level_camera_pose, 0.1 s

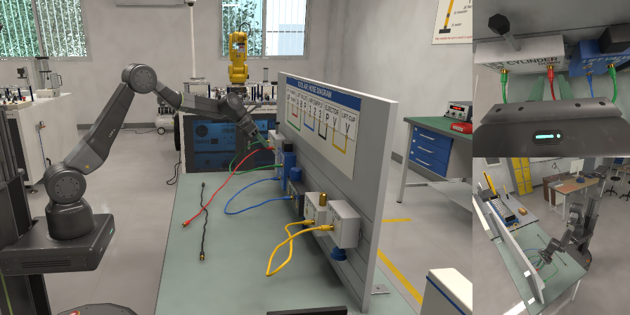R 119 373 1357, 65 76 6, 10 0 -100, 28. Base. Camera 570, 0 31 95, 100 0 0
R530593589565576506510500400028 B500500500

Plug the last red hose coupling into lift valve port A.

R519587584565576500501500400028
